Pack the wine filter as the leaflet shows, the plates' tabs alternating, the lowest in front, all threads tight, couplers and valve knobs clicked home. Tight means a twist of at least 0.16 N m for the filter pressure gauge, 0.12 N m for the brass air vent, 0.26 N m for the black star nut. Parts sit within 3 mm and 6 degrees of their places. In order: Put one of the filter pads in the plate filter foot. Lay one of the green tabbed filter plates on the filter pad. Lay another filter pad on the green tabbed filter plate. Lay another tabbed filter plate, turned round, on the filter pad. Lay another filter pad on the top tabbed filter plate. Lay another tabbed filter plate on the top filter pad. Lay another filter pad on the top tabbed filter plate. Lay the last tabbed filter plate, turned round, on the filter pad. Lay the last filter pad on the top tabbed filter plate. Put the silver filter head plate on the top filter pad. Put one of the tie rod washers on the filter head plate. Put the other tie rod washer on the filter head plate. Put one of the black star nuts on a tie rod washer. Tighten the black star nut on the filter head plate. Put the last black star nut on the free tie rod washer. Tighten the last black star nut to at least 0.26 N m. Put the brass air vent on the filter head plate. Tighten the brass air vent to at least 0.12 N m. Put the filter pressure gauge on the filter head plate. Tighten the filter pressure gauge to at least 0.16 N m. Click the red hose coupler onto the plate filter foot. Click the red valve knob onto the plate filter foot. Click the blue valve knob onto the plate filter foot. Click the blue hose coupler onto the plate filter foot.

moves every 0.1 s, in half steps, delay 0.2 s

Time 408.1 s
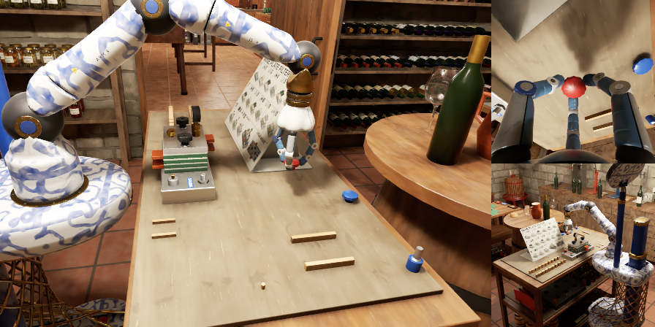C527 R529593437501600500568500426035t500476647i523513646m478513647e453511432

R403414514500506503500
R400420526500506503500
R397426536500506503500
R394434546500508503500
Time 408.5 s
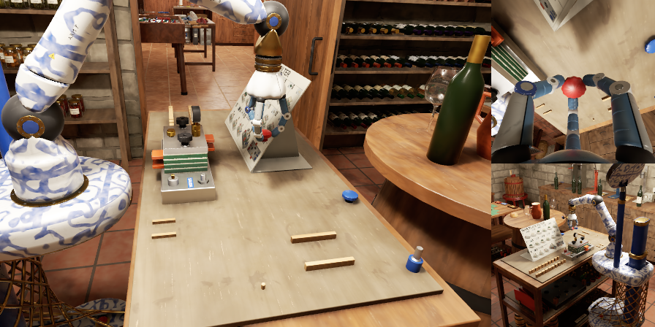C527 R510574439501600500564499423034t500476647i522513646m477513646e433494430

R396444554500508503500
R395454563498508504500
R393466571498510504500
R395478577500512503500
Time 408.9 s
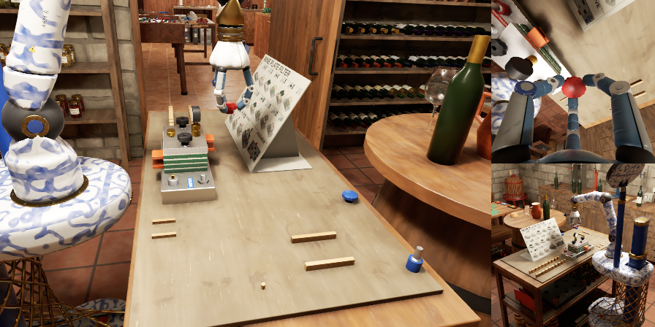C527 R488562448501600500560500420034t500476647i522513646m477513646e413485426

R399492582500512503500
R404508586500512503500
R409526589500512503500
R414544589501512502500
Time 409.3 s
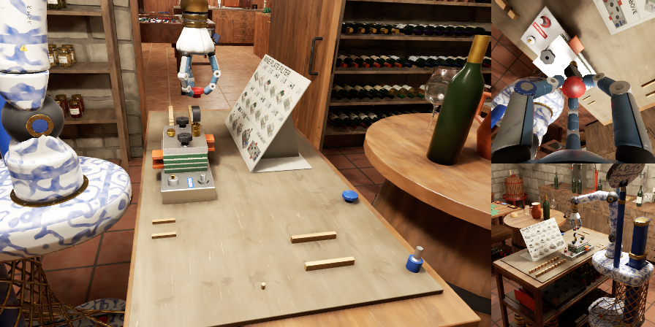C527 R466558464500600500553499415034t500476647i522513646m477513646e400482422

R425564580500514500500
R438586568500514500500
R454596552501512502500
R471596534503510500500
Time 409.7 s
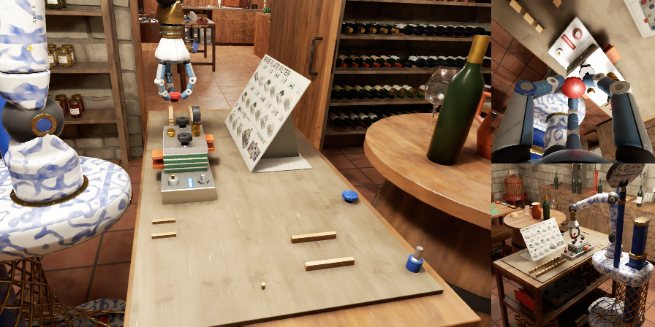C527 R450569481500600499545499411034t500476647i522513646m477513646e398482424

R486582518503508500500
R495562506
R498538501
R500516500
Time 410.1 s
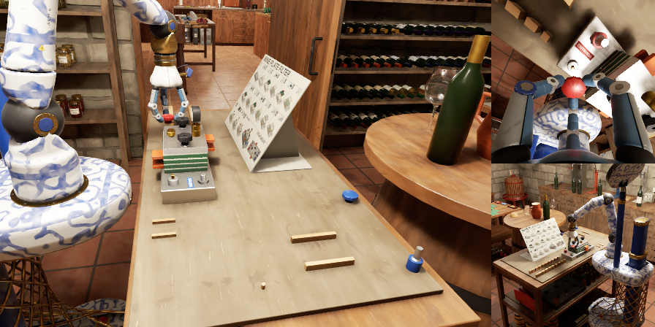C527 R444587488500600499539499408034t500476647i522513646m477513646e402483431

Rt500510496i488493495m512493495
Rt500508497i491494496m510494496
hold
R500502500
R501506502502500499500
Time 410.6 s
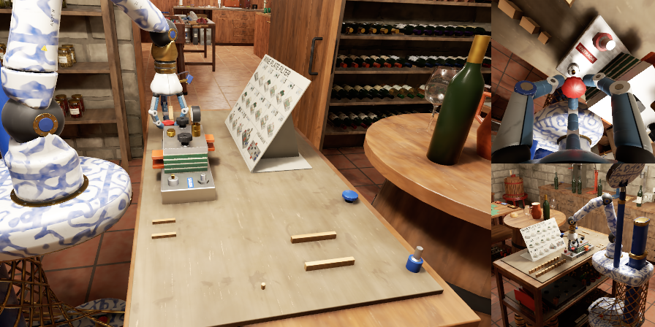C527 R444591488500600500539500408034t500476647i522513646m477513647e404484433

R502510503
R504510505
R504510505500502497500
R504510505
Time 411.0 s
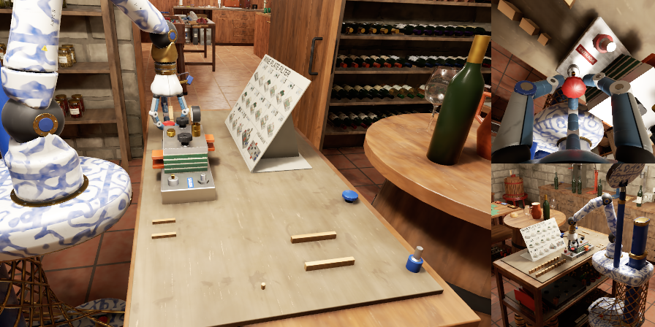C527 R444592488500600501539500408035t500476647i523513646m477513647e404484434

R502510503
R502510503502500499500
R501508502
R500506500
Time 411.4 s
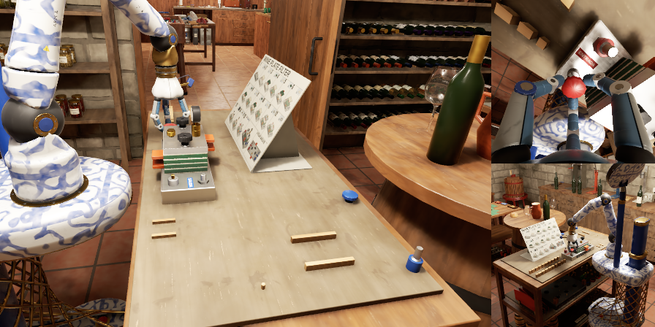C527 R445594489501600501538500408035t500476647i523513646m477513647e405485435

R500504500
R500504500
R500506500
R499506498
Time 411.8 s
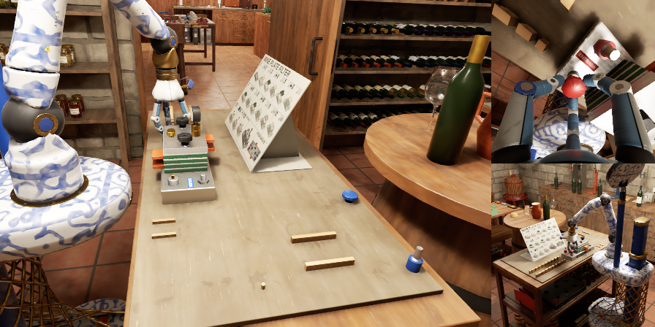C527 R445596490502600501538501408035t500476647i523513646m477513647e406485436

R500508500
R500510500i489494496
R500508500i490495496
R500508500
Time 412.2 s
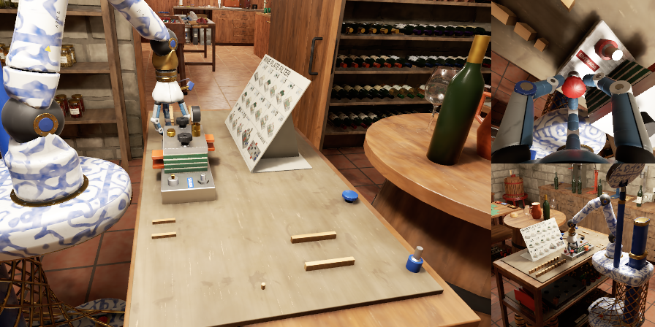C527 R445597490502600501538501408035t500476647i523513646m477513647e406485437

R500508500
R500500500t500509497i489494496m511493496
Ri488493495m512493495
Rt500510496
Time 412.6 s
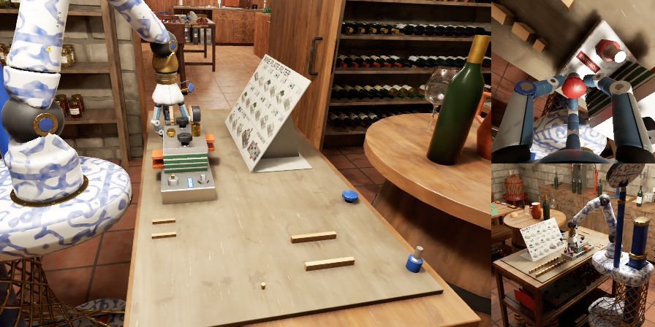C527 R445598490502600502538501408034t500476646i522513646m477513646e406485437

hold
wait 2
Ri487492494
Rt500516493i479488489m521488490
R502508499t500525487i469482480m530482481
